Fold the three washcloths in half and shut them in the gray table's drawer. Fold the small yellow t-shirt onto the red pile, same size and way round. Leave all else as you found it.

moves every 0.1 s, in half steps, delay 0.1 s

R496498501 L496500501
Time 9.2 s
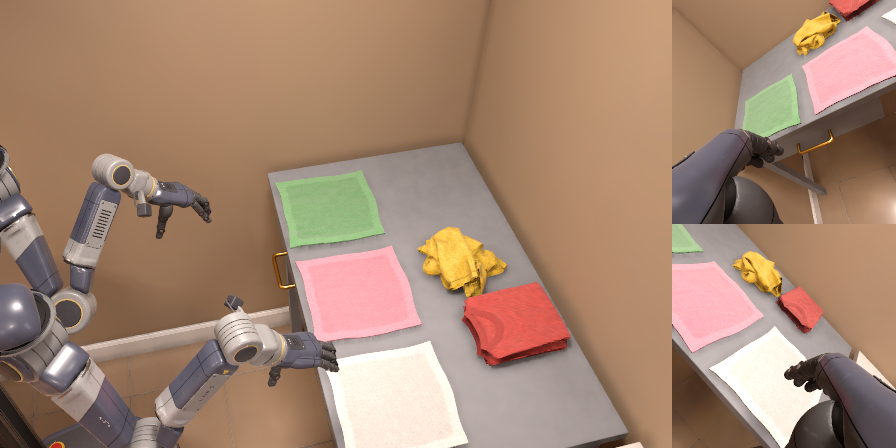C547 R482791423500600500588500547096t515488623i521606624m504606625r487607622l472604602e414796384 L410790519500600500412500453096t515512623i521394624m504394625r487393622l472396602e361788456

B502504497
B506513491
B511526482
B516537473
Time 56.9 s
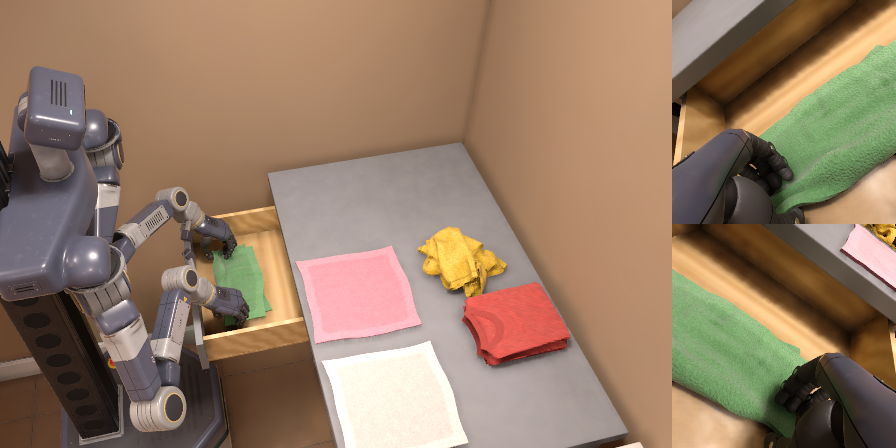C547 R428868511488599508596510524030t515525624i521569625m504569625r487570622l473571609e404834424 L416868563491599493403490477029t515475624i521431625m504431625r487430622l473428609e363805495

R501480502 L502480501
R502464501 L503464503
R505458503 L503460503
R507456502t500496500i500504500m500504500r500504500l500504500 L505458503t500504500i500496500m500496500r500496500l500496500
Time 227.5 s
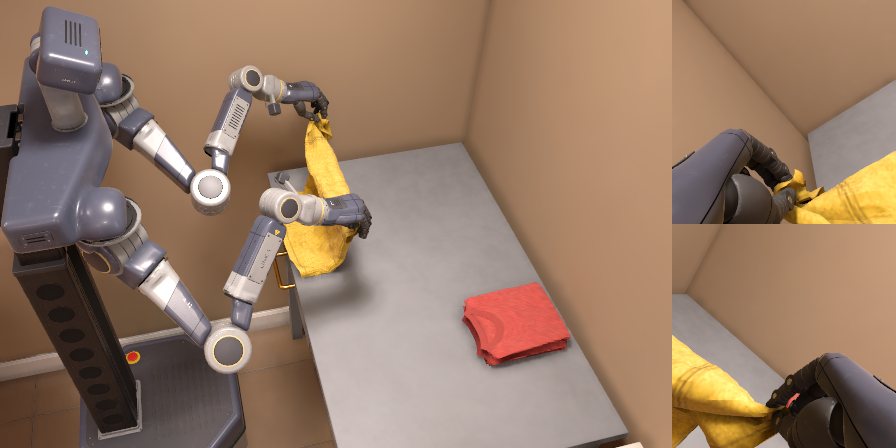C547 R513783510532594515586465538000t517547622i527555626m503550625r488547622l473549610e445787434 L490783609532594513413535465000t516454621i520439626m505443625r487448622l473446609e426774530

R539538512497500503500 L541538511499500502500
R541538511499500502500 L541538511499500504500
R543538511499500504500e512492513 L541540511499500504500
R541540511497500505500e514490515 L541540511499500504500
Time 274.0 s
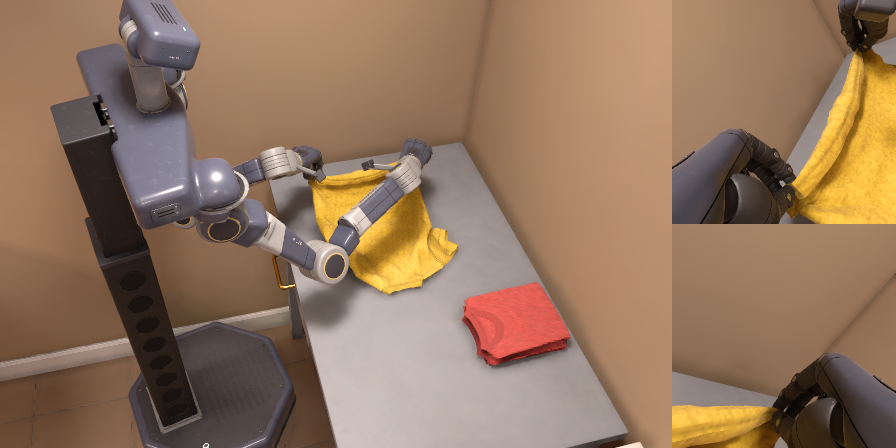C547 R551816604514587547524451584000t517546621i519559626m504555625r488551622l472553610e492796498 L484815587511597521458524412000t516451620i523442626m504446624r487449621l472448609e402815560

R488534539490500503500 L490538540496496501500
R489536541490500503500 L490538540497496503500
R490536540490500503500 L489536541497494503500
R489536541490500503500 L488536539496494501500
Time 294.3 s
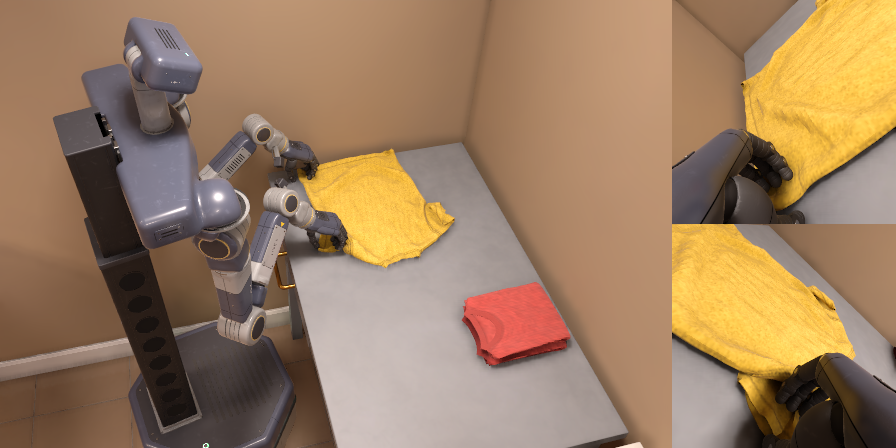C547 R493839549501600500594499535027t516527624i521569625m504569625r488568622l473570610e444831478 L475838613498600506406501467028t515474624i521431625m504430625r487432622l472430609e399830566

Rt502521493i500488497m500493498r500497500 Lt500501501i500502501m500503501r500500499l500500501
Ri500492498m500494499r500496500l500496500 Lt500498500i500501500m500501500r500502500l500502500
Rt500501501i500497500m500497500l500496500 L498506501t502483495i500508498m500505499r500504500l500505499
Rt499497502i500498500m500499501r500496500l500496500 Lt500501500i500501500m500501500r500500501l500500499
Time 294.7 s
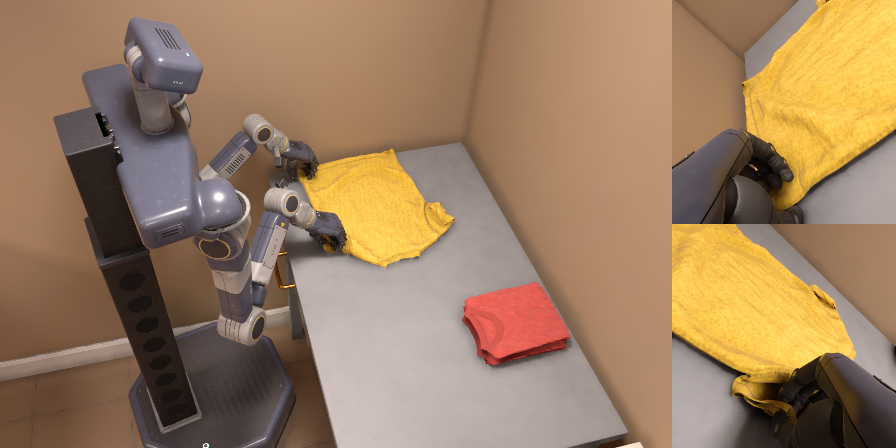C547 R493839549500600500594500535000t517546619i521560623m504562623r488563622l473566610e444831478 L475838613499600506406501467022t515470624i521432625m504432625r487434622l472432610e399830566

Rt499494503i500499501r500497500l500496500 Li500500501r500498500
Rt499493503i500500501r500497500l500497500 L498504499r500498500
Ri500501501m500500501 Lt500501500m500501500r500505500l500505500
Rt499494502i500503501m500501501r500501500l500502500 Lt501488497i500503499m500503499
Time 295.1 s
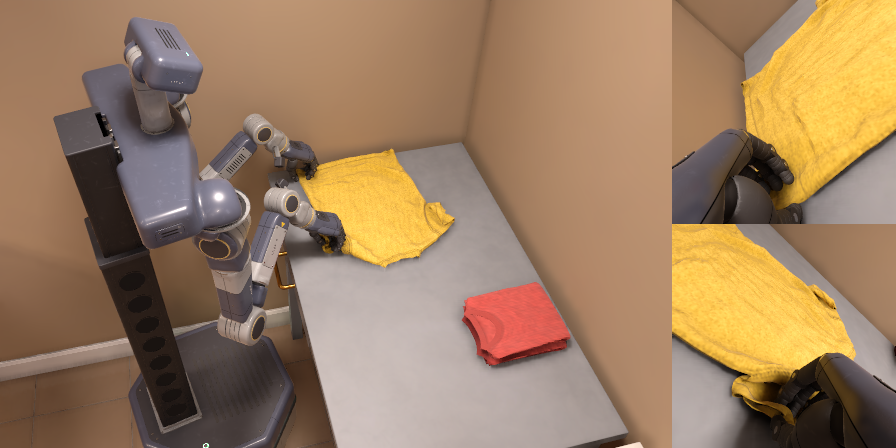C547 R493839549500600500594500535006t516540622i521559624m504561624r488559622l472561610e444831478 L475838613498600506406501467022t515472624i521435625m504434625r487433622l472431609e399830565

Rt499492502i500504501m500502501r500505500l500505500 Lt502479494i500508498m500505498
Rt499492502i500505501m500503501l500505500 Lt500499500i500501500m500501500r500502500l500502500
Rt500494501r500504500 Lt500498500i500503500m500501500r500502500l500502500
Ri500505501m500503501 Lt500497499i500504499m500503500r500502500l500502500
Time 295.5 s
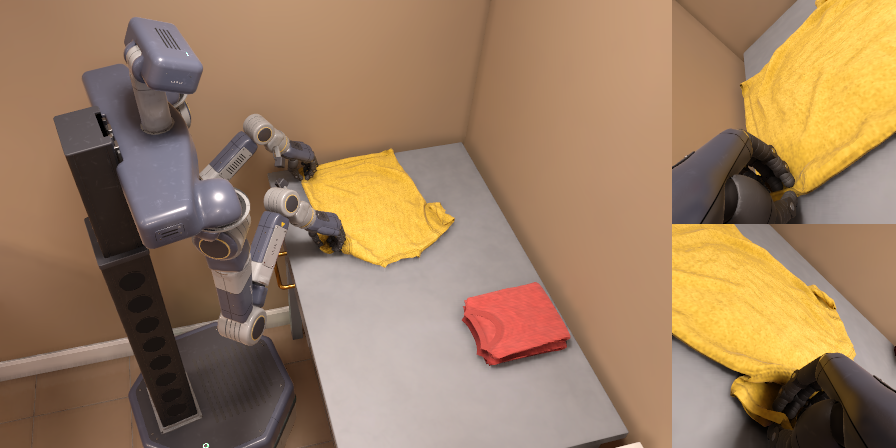C547 R493839549500600500594500535016t515531624i521561624m504562624r488563621l472566610e444831478 L475839613498600506406500467009t516462622i521440624m504437624r487439622l472437609e400830565

Rt501504500i500502501m500501501r500495500l500495500 L500504500t502485494i500508497m500505498l500502500
Rt501511498i500497500m500499500 Lt502485494i500509498m500506499r500502500l500502500
Rt502519494i500493498m500496499 Lt501491496i500506498m500503499
Rt502521492i500491497m500495498l500498499 Lt500493498i500505499m500501500r500502500l500502500
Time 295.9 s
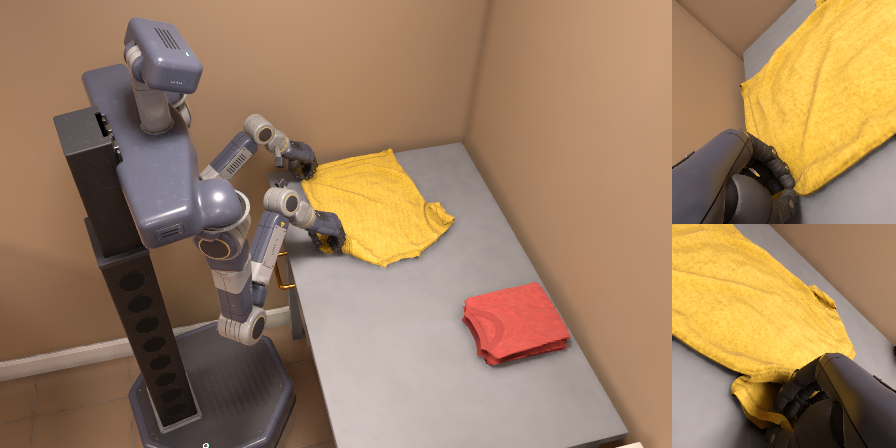C547 R493839549500600500594500535010t516536623i521561625m504562624r488559622l472562610e444831478 L475839613498600506406500467000t517456620i521442623m504442623r487441622l473439609e400830565

Rt502521491i499489496m500494498r500499500l500498500 Lt501487494i499509497m500503499r500502500l500502500
Rt502517492r500499500 L500502500
Rt502518491i499489496m500496499l500499500 Lt502483492i499512496m500504499r500502500
Rt502518491i500487496m501495499r500498500l500499500 Lt502482491l500501500
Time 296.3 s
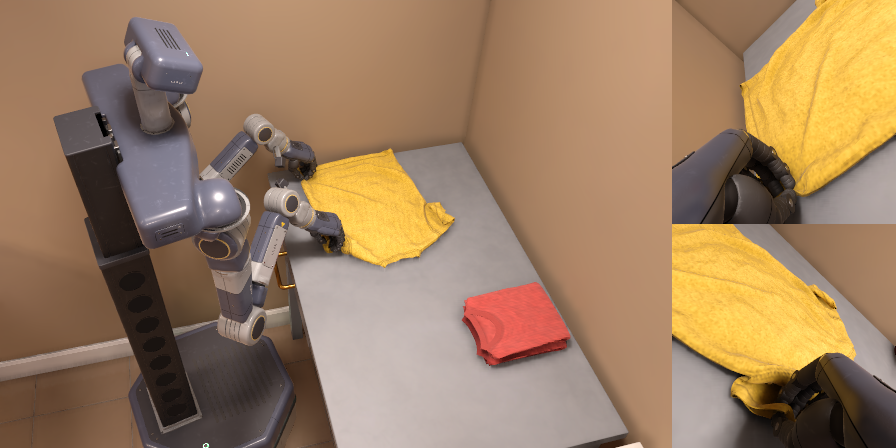C547 R493839549500600500594500535000t516545621i520559624m504558623r488558621l472559610e444831478 L475839613498600506406500467000t516456621i520442624m504444623r487443622l473441609e401830565

Rt502519491l500499500 Lt502481491i500513496m500503499
Rl500498500 L500504500i500514495m501503499r500501500l500502500
Rt502520490i499486495m500494498r500498500 L502504501r500501500
R498502501l500498500 Lt502480491i499515495m500504499r500502500l500502500
Rt502520490i499485495r500498500
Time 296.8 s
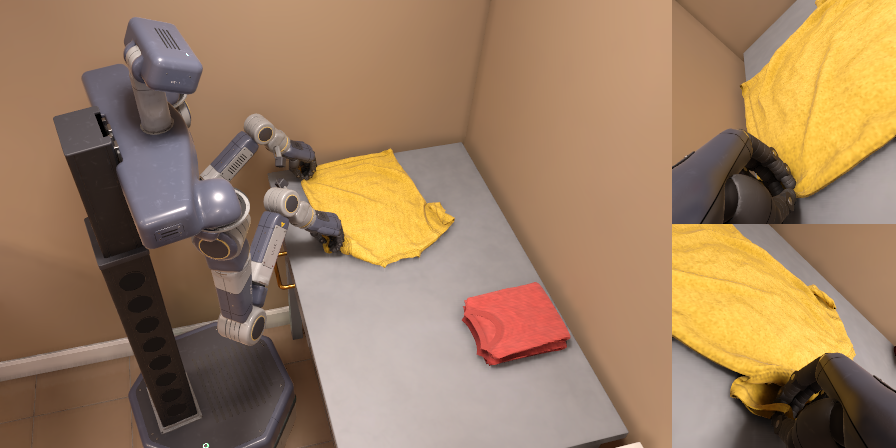C547 R493839549500600500594500535000t516545621i521558625m504557624r488555621l472557609e444831478 L476839613498600506406500467000t516455621i521443624m505445623r487445622l473443609e401829564

Rt502521490l500499500 Lt503480490m500504499
Ri499485494 Lt503479489i499515494m501505498r500502500l500502500
Ri498485494m500494498r500499500l501499500 Lt503478489
R496496499t502522489i498484494 L500500500
R491484496r500499500l500499500 L502492501
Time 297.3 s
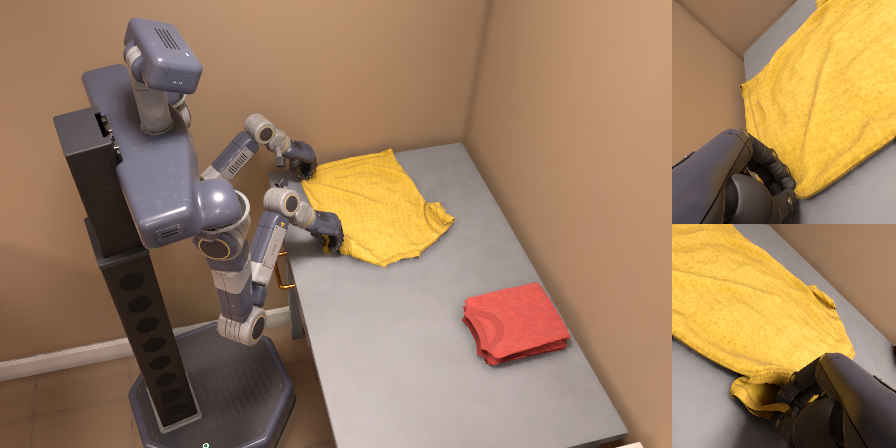C547 R492838549500600500594500535000t516546622i521558625m504556624r488553621l473556609e445831478 L476838613498600506406500467000t515455622i520443625m505446623r487448622l473446609e402829564

R490470494m501493497r500499500l500499500 L505484503i500516494m500505498
R492464494i499483493r500499500l500498500 L504480501
R495462495t503523488r500499500 L504478501502500499500l500501500
R501460498502500501500 L507476504504500501500m500506498r500501500
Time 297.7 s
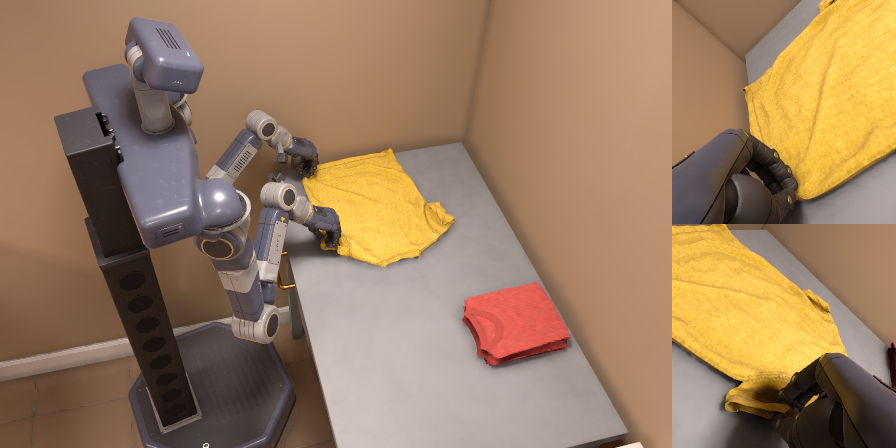C547 R491831548500600500594500535000t515546622i520558625m504555624r488552621l472554610e456829478 L477835614497600507406500467000t515454621i523445625m504446624r487448622l473446609e409828560

R509456502 L512476505504500501500t503478489
R514454504503500503500 L516476506504500501500
R512462505 L511482503i497515494l500501500
R504480501502500501500 Lm501507497r500501500
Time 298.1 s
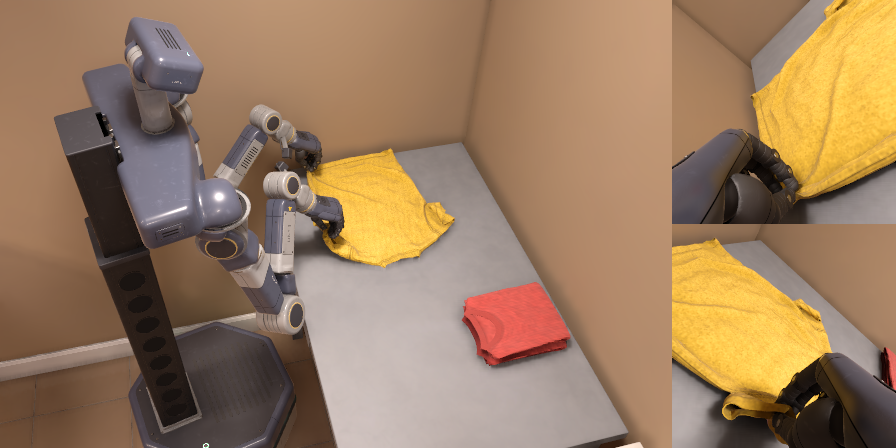C547 R494822549498600502594501535000t515546622i520558625m504555624r488552621l473553609e469825482 L480830615497600509406500467000t515453621i522445625m504446624r487449622l473447609e417825558

R498494499502500499500 L498498501
R498500499 Lt504478489i499516493l500501500
hold
Lr500501500
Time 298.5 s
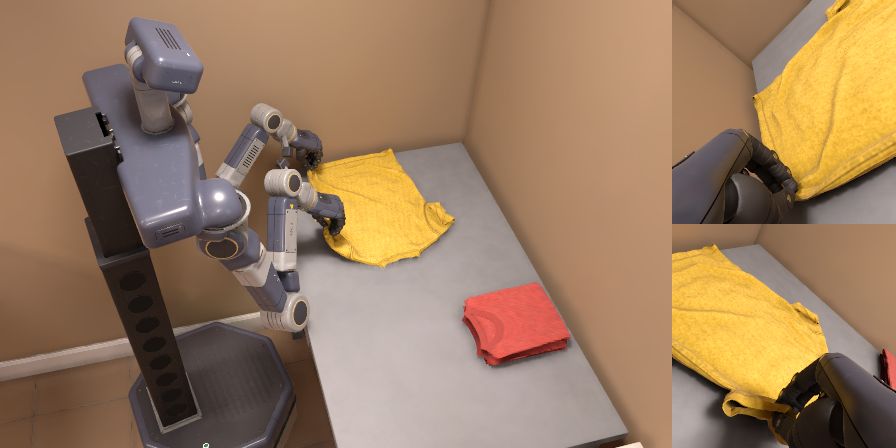C547 R494822548499600503594500535000t515546622i520558625m504555624r488552621l473553609e469825482 L480830615497600509406500467000t515453622i522445625m504446624r487450622l473448609e417825558

R498500501
hold
L498500499
L499500498
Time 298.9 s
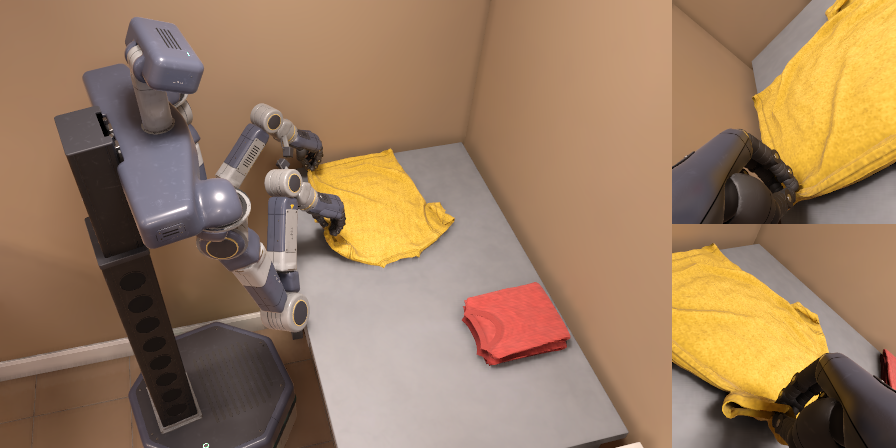C547 R494822549499600503594500535000t515546622i520558625m504555624r488552621l473553609e469825482 L480830615497599509406500467000t515453622i523445625m504446625r487450622l473448609e417825558

hold
hold
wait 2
R516488506e528488503 L507494502501498504500
R532476512501500498500e546478510 L518488505500498506500
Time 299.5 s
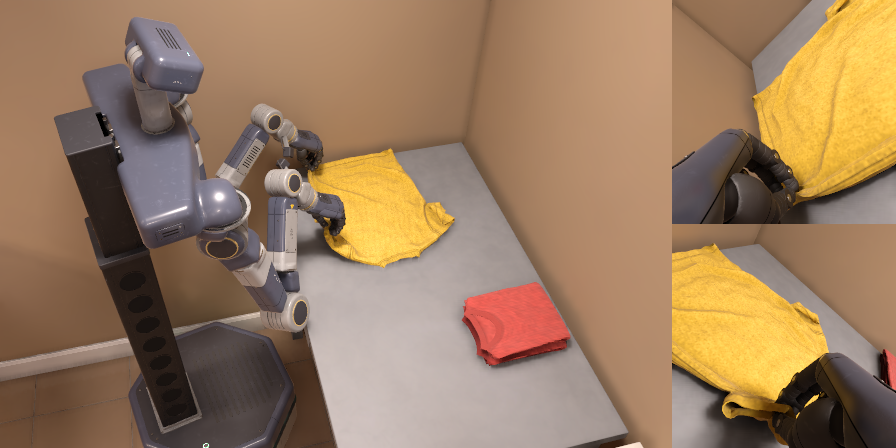C547 R495821549499600503594500535000t515546622i520558625m504555624r488552621l473553609e472824483 L481829615496599510406499466000t515453622i523445625m504446625r487450622l473448609e419824557

R542470515503500497500 L525484508500498506500
R542470515503500497500 L525484508500498506500
R540474516503500497500 L522486506500498506500
R538480516 L521490507500498506500
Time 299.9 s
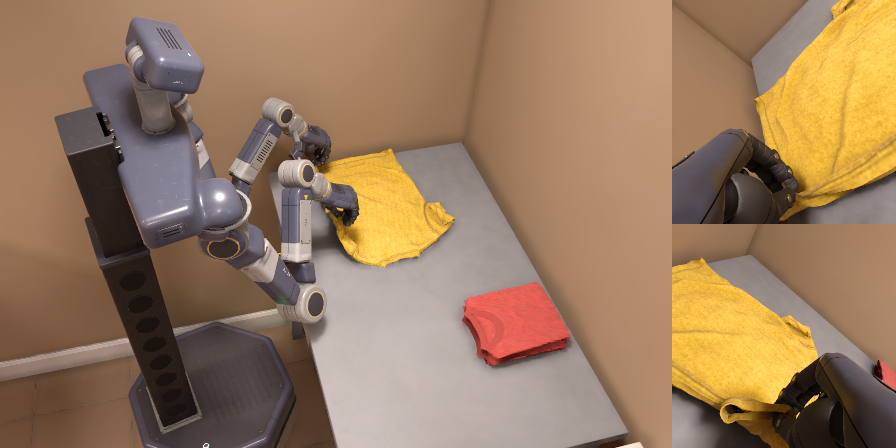C547 R505815553501600505594498535000t515546622i520558625m504555624r488552621l473553609e481819486 L487826617490599509407494465000t515453622i523445625m504446625r487450622l473448609e430819556

R542488515499500504500 L521494507498498507500
R546494516496500509500 L521498507498498509500
R547500520497500511500 L522502506499498511500
R547504520497500511500 L521506507497498511500
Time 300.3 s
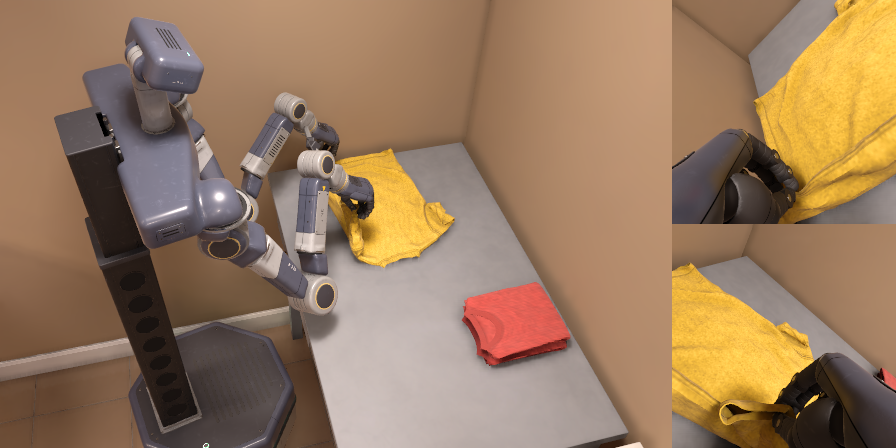C547 R515814557495600503594504535000t515546622i520558625m504555624r488552621l473553609e487815489 L491826618483598507408487464000t515453622i523445625m504446625r487450622l473448609e437815557

R547508518497498511500 L519506507497498511500
R546514516495498512500 L519508507497500511500e530478504
R544522515495500512500 L518510505497500511500
R540530516497500511500 L516512506497498511500
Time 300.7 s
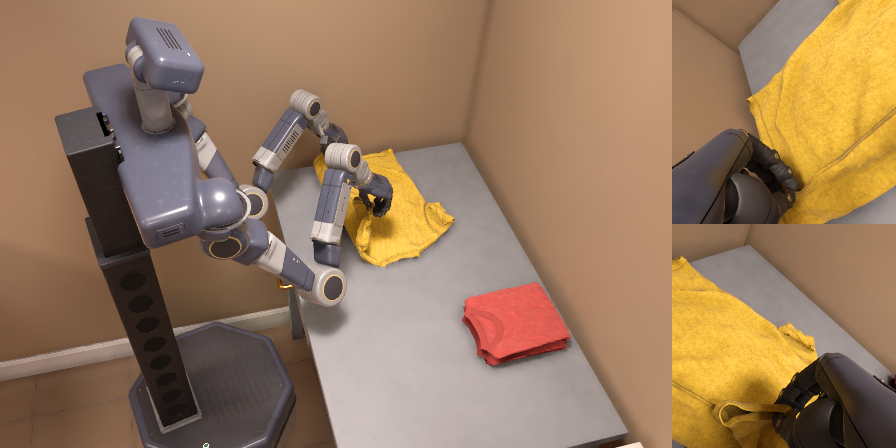C547 R525817560485599500592514535000t515546622i520558625m504555624r488552621l473553609e492811492 L496828620474596505410478464000t515453622i523445625m504446625r487450622l473448609e443810559

R538536516497500511500e514486506 L516514506497498511500
R537540514495500512500 L516516506496498509500
R537540513495500512500 L514518506496498509500
R533538514497498511500 L514516504496498509500
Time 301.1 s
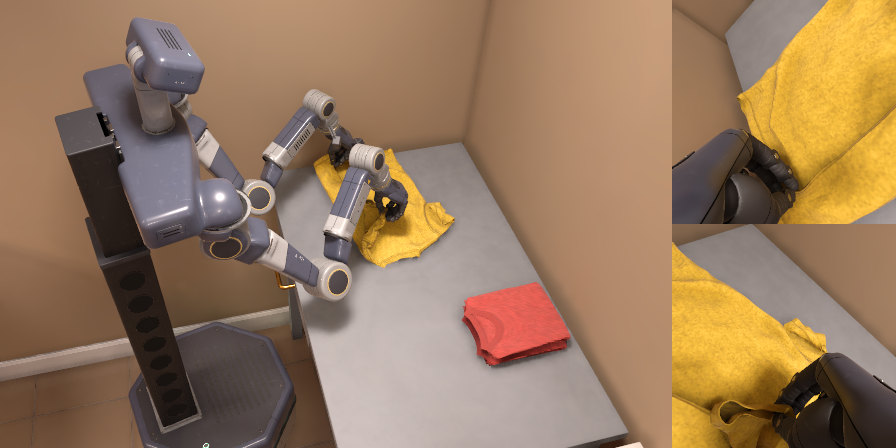C547 R533826564475597496590525535000t515546622i520558625m504555624r488552621l473553609e494808494 L499832621466594501413469463000t515453622i523445625m504446625r487450622l473448609e447807561

R519522509 L507508504
R505506503 L502500501501500502500
R498498499500502500500 L498498499
hold
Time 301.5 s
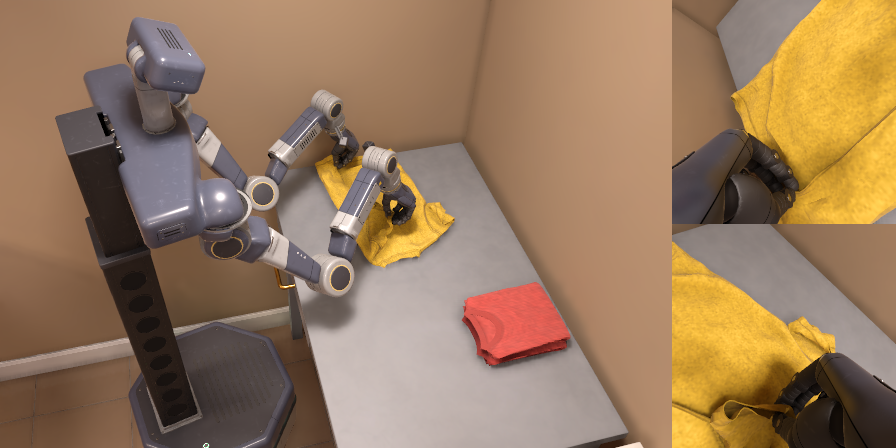C547 R536829565472596495589528535000t515546622i520558625m504555624r488552621l473553609e495807495 L500833622463593501414466463000t515453622i523445625m504446625r487450622l473448609e449806562

hold
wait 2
R505510503498498507500 L502504501497500503500
R512520505494498514500 L507508502496500507500
R516522506492500517500 L509510502498498509500
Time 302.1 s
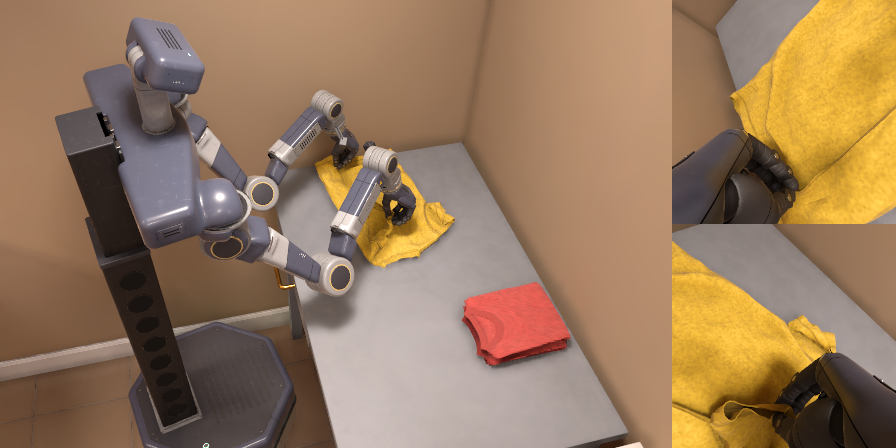C547 R537830565469595494588532535000t515546622i520558625m504555624r488552621l473553609e496805497 L501834622462592499414464463000t515453622i523445625m504446625r487450622l473448609e450805564

R514520506494500516500 L507508502498498507500
R507510504 L502504501
hold
L498498499500500500500
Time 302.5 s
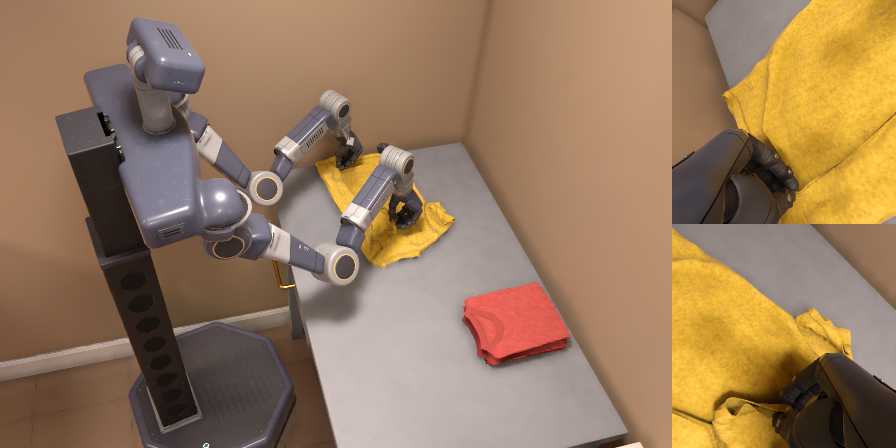C547 R539834566460591490585541534000t515546622i520558625m504556624r488552621l473553609e498802499 L502835622458591498416460463000t515453622i523445625m504446625r487450622l473448609e451804565

L498498499
R498500499
hold
hold
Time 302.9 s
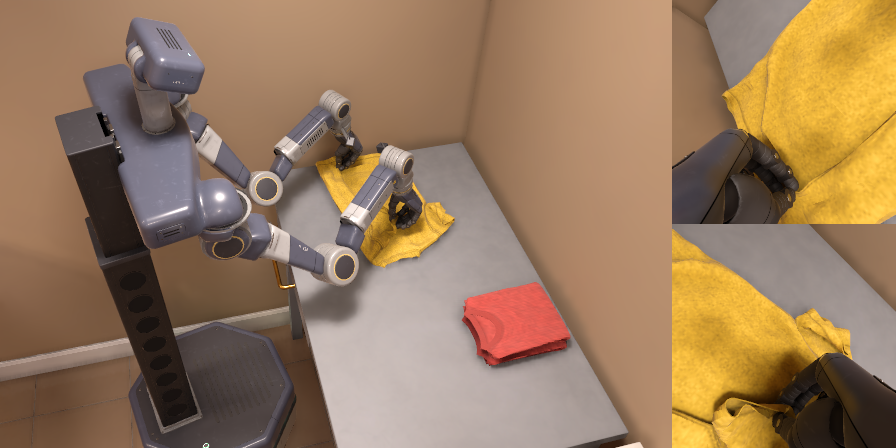C547 R539834566460591490585540534000t515546622i520558625m504556624r488552621l473553609e498803499 L502835622458591497416460463000t515453622i523445625m504446625r487450622l473448609e451804565

R500498500t503522489 L500498500
Rt502514493i501487495m500496498r500502500l500502500 Lt502486493i497511495m500505498r500498500l499498500
R500496500t501498500i501497499m500503500r500508500l500505500 L500496500t501503500i498500499m500497500r500490500l499494500
R500496500t500489502i501501500m500504501r500508500l500508500 L500496500t500511502i499497500m500496500l500492500
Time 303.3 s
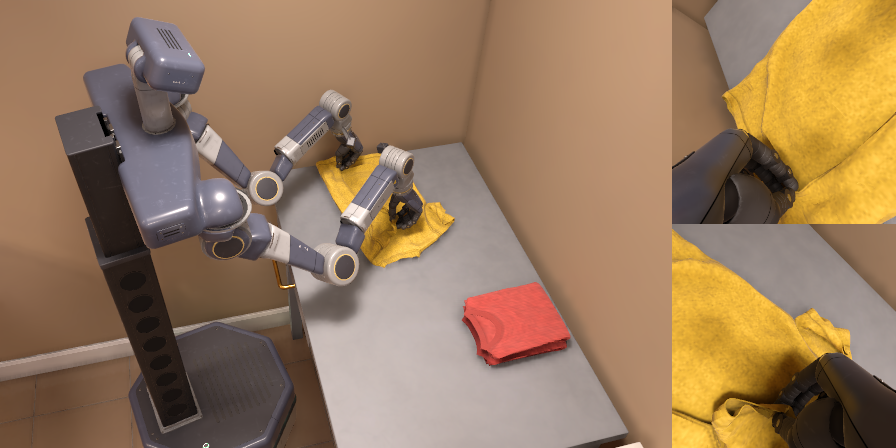C547 R539834566460591490585540534000t516545622i521558625m504556624r488554621l473555609e498802499 L503835622458591497416460463000t514453622i521445625m504445625r487448622l472446609e451804565

R500496500t499479503i500510500m500512501r500509500l499512500 L500496500t501522503i500487500m500487500r500487500l500488500
Rt499478502i500512500m500511501r500509500l500508500 L500496500t501522502i500487500m500488500r500492499l500490500
Rt500488501i500508500m500507500r500508500l500507500 Lt500512501i500491500m500491500r500492500l500491500
R498498501t500497500i500502500l500505500 Ll500494500
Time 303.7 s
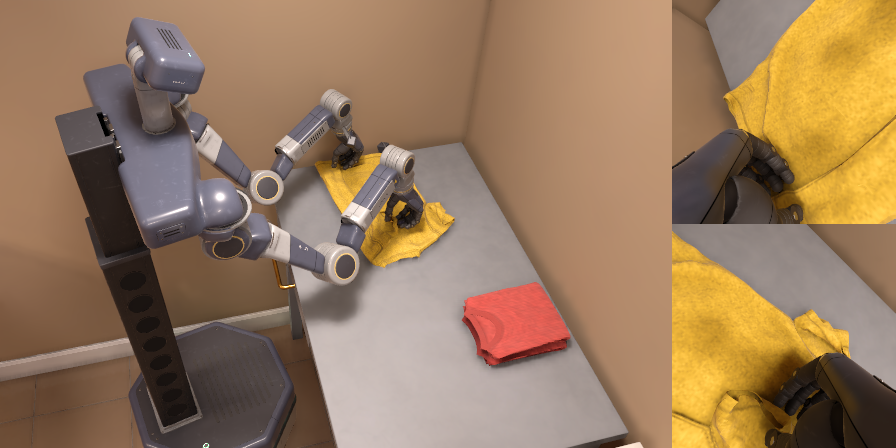C547 R540833566460591490585540534029t515524624i521568625m504568625r488566621l472566609e498802499 L503835622458591497416460463028t515475624i521432625m504432625r487435621l472434609e452804565

Rt500502500l500504500 Lt500499500m500500501
Ri500499500 Li500501500r500499500
hold
hold
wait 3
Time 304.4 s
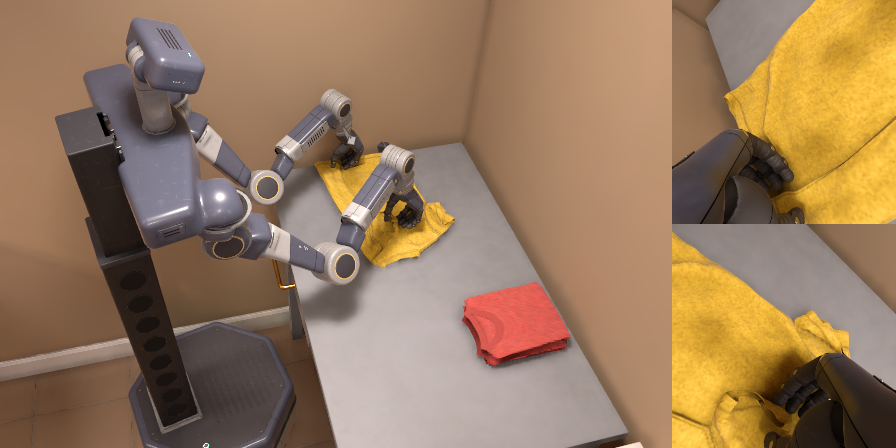C547 R540833566460591490585540534027t515526624i521567625m504567625r488568621l472570609e498802500 L503835622458591497416460463027t515474624i521433625m504432626r487432622l472430609e452804565

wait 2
R509482502t500498500i500502500m500502500r500502500l500502500 L507482502t500501500i500498500m500498499r500498500l500498500
R518464505501500498500t500496500i500504500m500504500r500504500l500504500 L518464503501500498500t500503500i500496500m500496499r500496500l500496500
R524454504503500495500 L522458506503502495500
R525454501502498493500 L524458506502502493500m500498500
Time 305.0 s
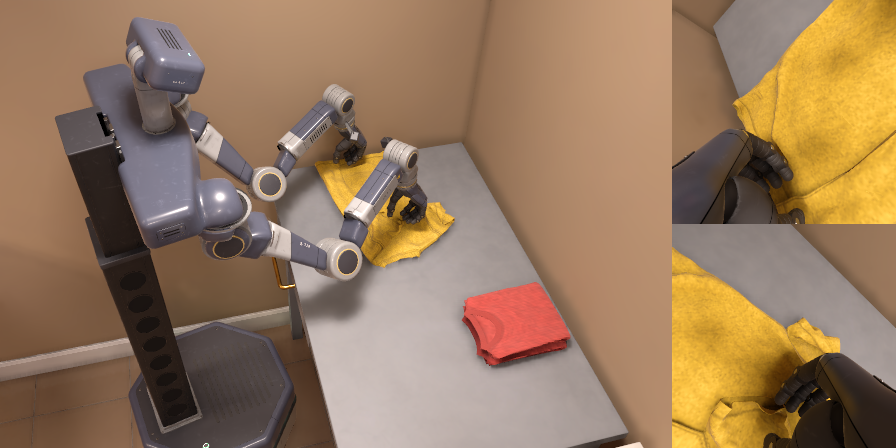C547 R543827567462592491586539534033t515523624i521571625m504571625r488571621l472573609e500798501 L507829623459591499415462463032t515476624i521430625m504429625r487429622l472427609e455800566

R529450498503496489500 L530454504503504489500
R531448493506492484500 L536450502503506482500t500501500
R534446488507490479500 L538450504502508479500e516472500
R536446488509490479500 L540450503504508478500
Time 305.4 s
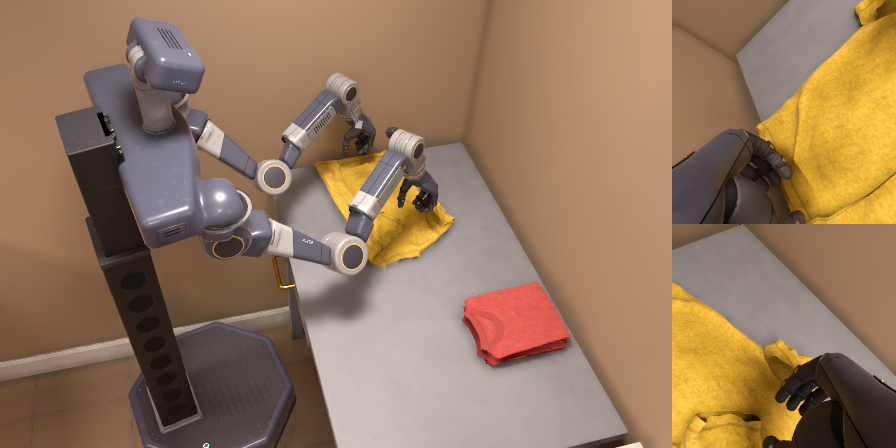C547 R551816566473596493587527540034t515522624i521571625m504571625r488572621l472574609e503794500 L515819624470595502410473466033t515477624i521429625m504429625r487428622l472426609e458795567

R538450487507492479500 L544452502504510478500
R538454487507492479500 L545458504504510478500
R536458486507488481500e512486478 L546468508503512481500
R534466486505486482500 L548476507501514481500
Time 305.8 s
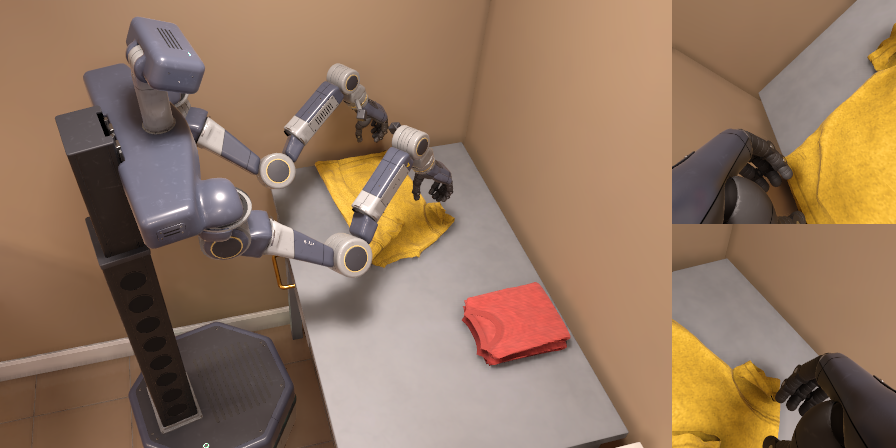C547 R560806564488599497587512548035t515522624i521571625m504571625r488572621l472574609e506791496 L526810625486599507405488473034t515478624i521429625m504429625r487428622l472426609e461791568

R534472486505488482500 L550482507501514481500
R530476488505488482500 L545486506503514482500
R518484491503492489500 L528492503503508489500
hold
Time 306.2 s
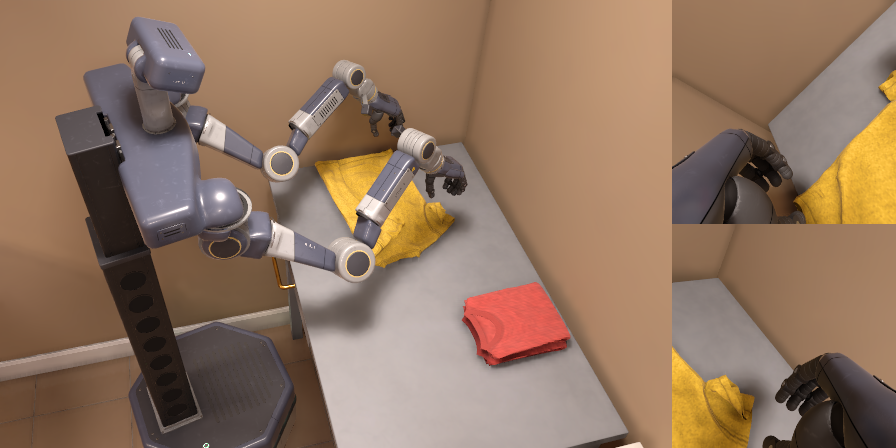C547 R567802561500600499583500555035t515522624i521571625m504571625r488572621l472574609e507791492 L536807627498600509402499482034t515478624i521429625m504429625r487428622l472426609e463788571

L498498501499500498500
hold
L496500501
hold
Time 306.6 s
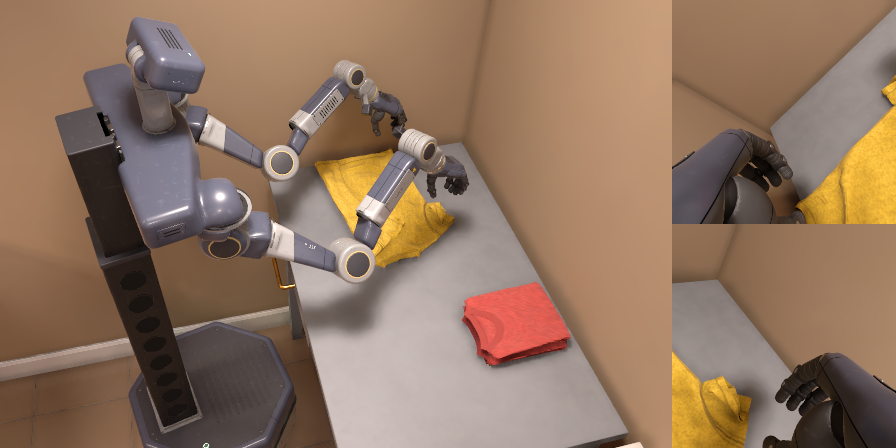C547 R567802561500600500583500555035t515522624i521571625m504571625r488572621l472574609e507791492 L536807627498600509402500482034t515478624i521429625m504429625r487428622l472426609e463788571

hold
L496500501
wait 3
R506524513502506499500t500499500i500501500m500501500r500501500l500501500 L504518505499496498500
R514548527503512497500t500498500i500502500m500503500r500502500l500503500 L511538509501492498500
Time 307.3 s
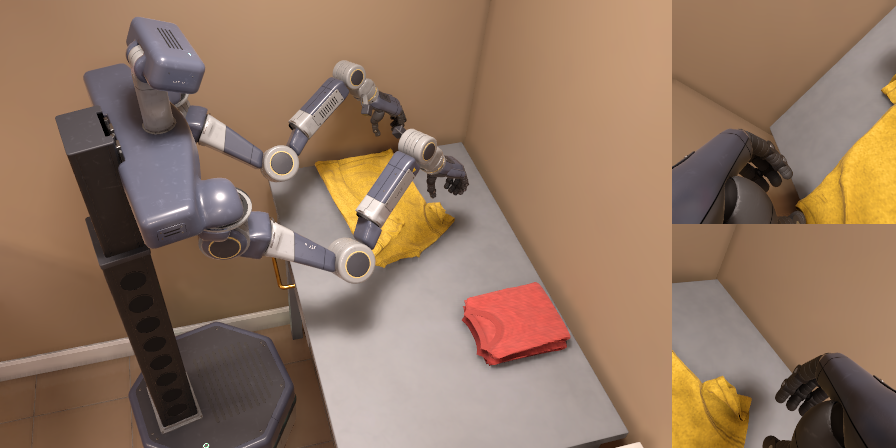C547 R568804562500600500584500554035t515522624i521572625m504571625r488572621l472574609e506791493 L537809627499600509402500481034t515478624i521429625m504429625r487428622l472426609e462789571

R517558533503514497500i500502500r500502500 L516550512503490497500
R517556533503516497500t500497500i500503500m500503500r500503500l500503500 L516548512503488497500e494512500
R517554533501516498500 L513546511501488498500
R515554531501514498500t501497500i500503500m500502500r500503500l500502500 L515544508503488495500
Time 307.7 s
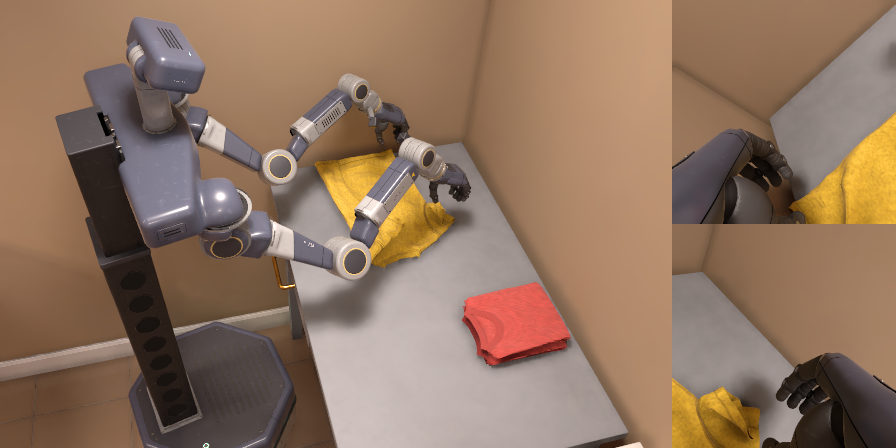C547 R573816569502600502590498544041t514519624i521575625m504575625r488575621l472577610e504794498 L541819630499600510404502472034t515478624i521429625m504429625r487428622l472426609e460792571

R514552529503514495500 L513544511503488495500
R513550525503514495500i500501500r500501500 L511542509501490498500
R509544518 L508538508501494498500
R508538512502504499500 L507536504
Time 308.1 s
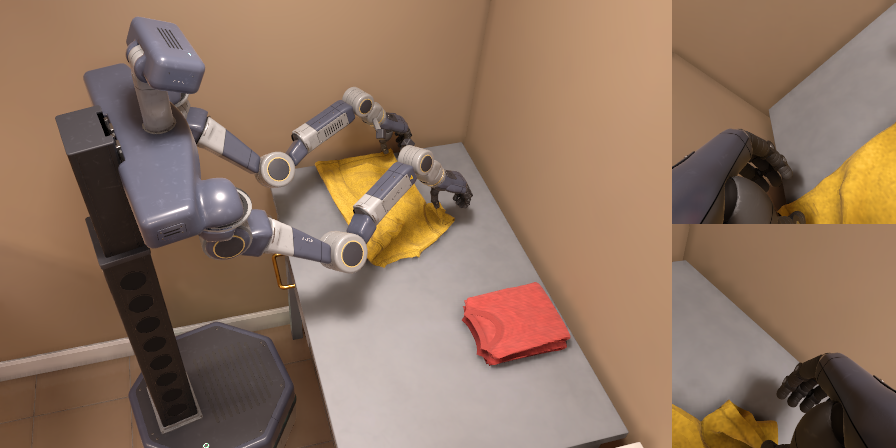C547 R576828575504600503593495536044t515518624i521576625m504576625r488577621l472578610e502795503 L544829632501599511406505466034t515478624i521429625m504429625r487428622l472426609e459796572

R504534507 L505530503
R501528504 L501526502
R500526500 L499522502
R498522501 L498520501
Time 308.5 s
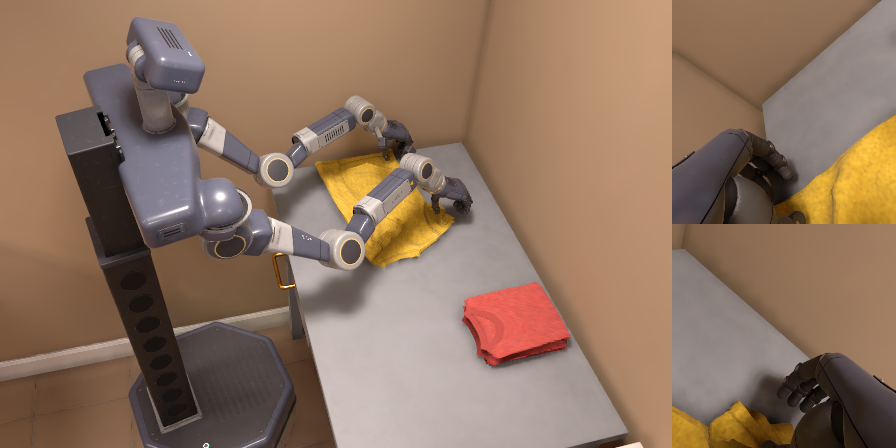C547 R577835576504600504594495535044t515517624i521576625m504576625r488577621l472578610e501796504 L545835633501599512406505466034t515478624i521429625m504429625r487428622l472426609e458797574

R498520501 L499516498
R498516501 L499514498
R498508499 L498508501
hold
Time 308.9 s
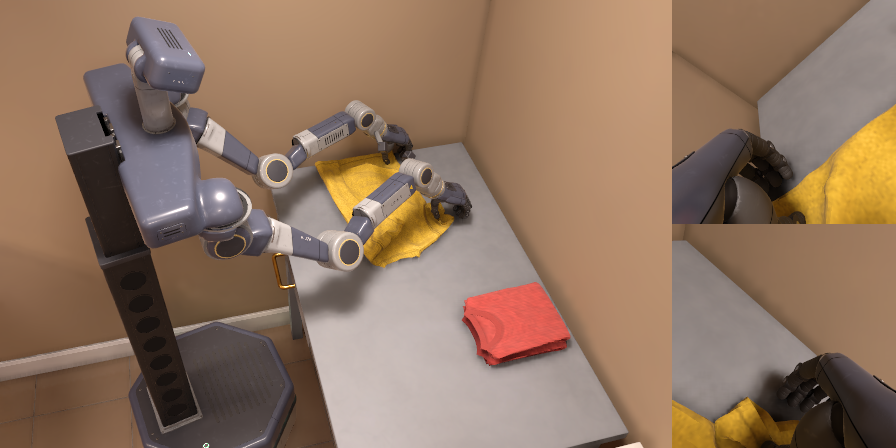C547 R577838576504600504594495535044t515518624i521576625m504576625r488577621l472578610e500797505 L545838633501599512406505466034t515478624i521429625m504429625r487428622l472426609e457798574

hold
Rt500499500 L498504501
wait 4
Rt500503500i500498500m500499500r500494500l500494500 L496506501t500497500r500505500l500505500
Rt501513498i500493499m500497499 Lt501488497i500505499m500503499
R498504499t500504500i500498500m500499500 L496506499t502477494i499511498m500506499
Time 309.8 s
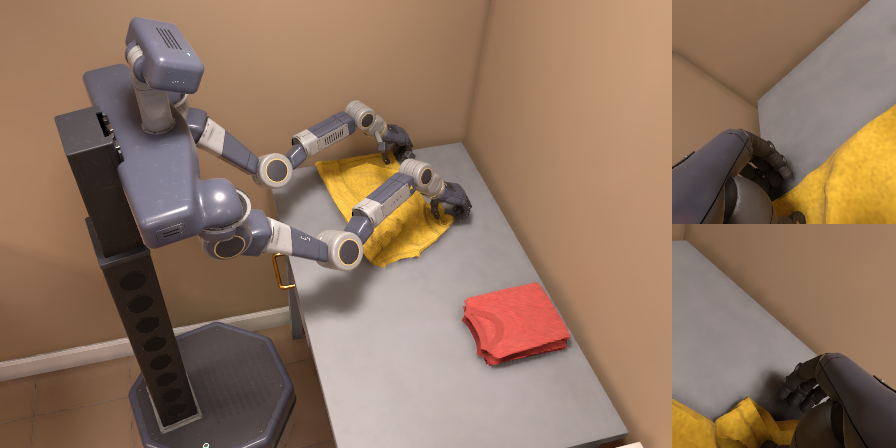C547 R577838576504600504594495535040t515520624i521574625m504575625r488573621l472574610e500796505 L545838633501599512406505466031t515475624i521430625m504429625r487432622l472430609e457798574

Rt501515497i500493499m500495499r500497500l500497500 Lt503471490i499515496m500508498r500502500l500502500
Rt500495501i500501500m500499500r500502500l500503500 Lt502480493r500502500l500502500
Rt500494501i500501500r500503500 Lt498519505i501492502m500497501r500497500l500497500
Rt499489502m500501501 Lt498528508i501488503m500495502
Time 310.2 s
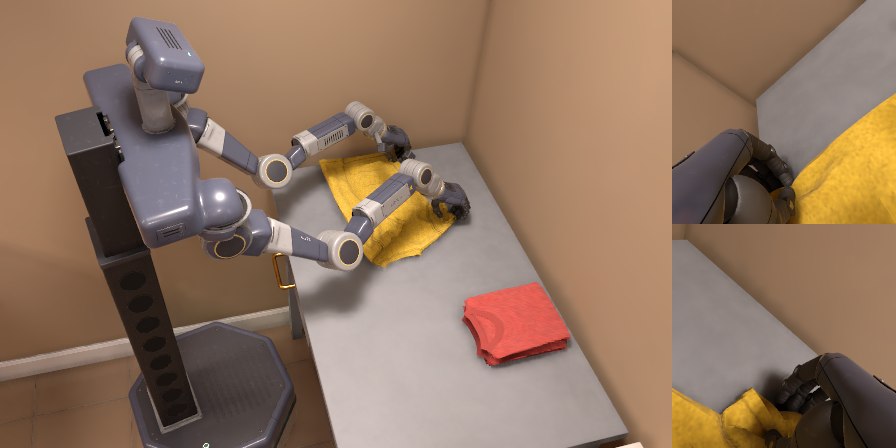C547 R577838577504600504594495535030t516527623i521571625m504572625r488572621l472574610e500797505 L545839633501599511406505466000t517454618i520440623m504436623r487434622l472432609e457799574

Rt499491502 Lt498529507i501487503
Li500495501
Lt500513501i500501500
Rt500503499m500499499r500494500l501494500 Lt501497500i500502500r500505500l500505500
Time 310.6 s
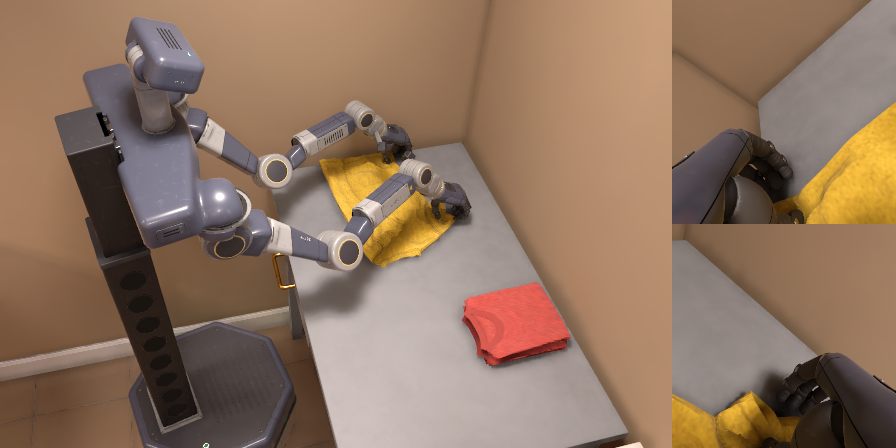C547 R577838576504600504594495535039t515519625i521573625m504573625r488574621l472576610e500797505 L545838633502599512406506466033t514478625i521428626m504431625r487430622l473428609e457798574

R496504499t501514497i500495499m500496499 Lt502485498i500505499m500502500
Rt500505499i500499500m500499500 Lt501495499i500502499m500501500
Rt501514497i500494499m500497499 L496506501t502485496i500508498m500504499r500503500l500503500
Rt502520494i499490498m500494498r500498500l500498500 Lt501503500i500501500m500501500r500498500l500498500
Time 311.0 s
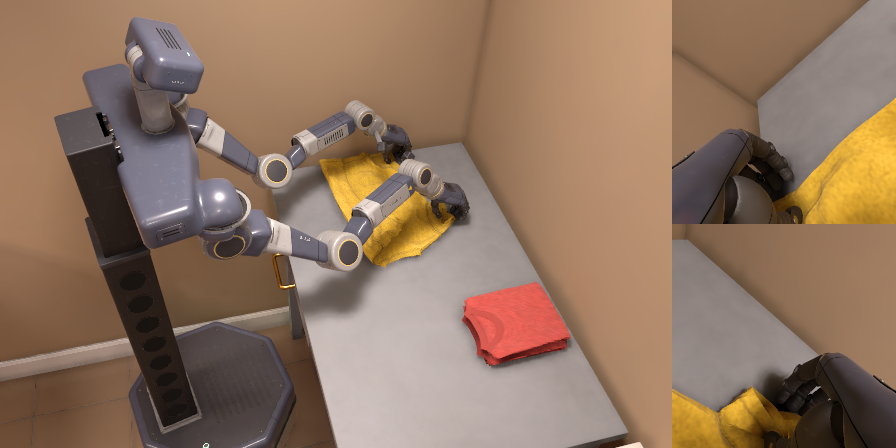C547 R577838576504600504594495535028t515527623i521570625m504571625r488568621l473570610e500797505 L544838633501599512406505466023t514471623i521432625m504433625r487435622l473433609e457798574

Lt501495499i500501500r500501500l500501500
Rt501510497i500494499m500495499r500497500l500497500 Lt501490497i500503499m500503499
Rt499498502i500499501m500498501r500496500l500496500 Lt502485495i499507498m500504498
Rt499496502 Lt500507502i500497501m500499500r500501500l500501500
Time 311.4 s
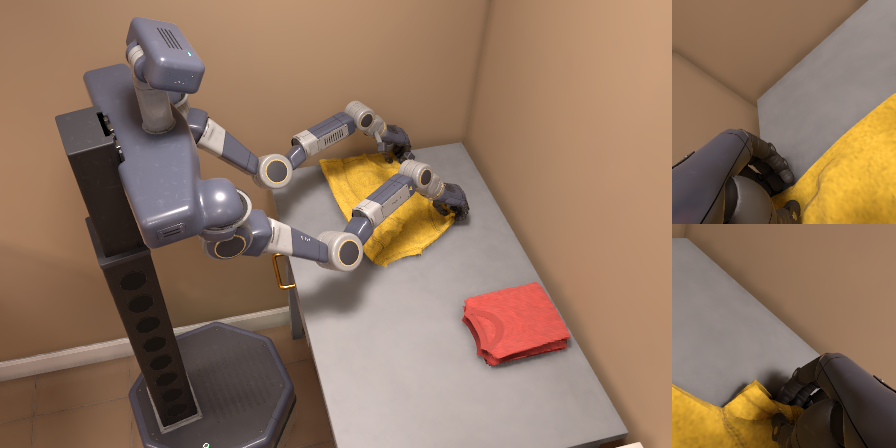C547 R577839576504600504594495535006t517543619i521562623m504565623r488566621l473568610e500797505 L544839633501599511406505466011t516462621i521436624m504435624r487436622l473434609e457799574

Rt499495502m500499501r500497500l500497500 Lt500501501i500501500m500501500r500502500l500502500
R496498499t499496502r500497500l500497500 L496498499t501493498i500505499m500504500l500503500
Rt499495502i500501500 Lt502483493i500511497m500507498r500502500l500502500
Rt500500501i500499500m500498500r500498500 L498500499t502482492i499511497m500506498r500502500l500502500
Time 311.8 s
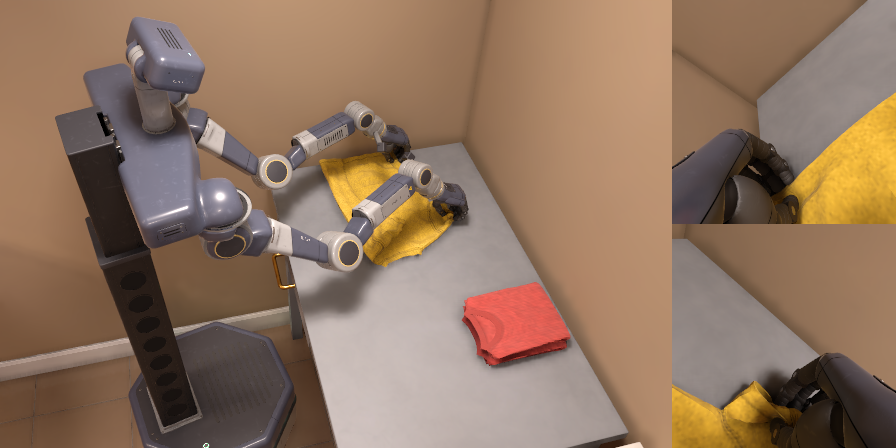C547 R577839576504600504594495535010t516538622i520562624m504564624r488562622l473563610e500797504 L544839633501599512406505466003t517457620i521440623m504438624r487438622l473436609e457799574

Rt501506499i500497500m500497500l500499500 Lt501486494i500509497m500505498r500503500l500502500
R495498497t502514495i500492498m500495499r500499500 Li499510497
Rt503522491i500488496m500493498r500498500l500498500 L496500499t502487495i500512497m500503500r500503500l500502500
R496500499t502520491i500488496m500493498r500497500l500497500 Lt502487494i499513496m500504500l500503500
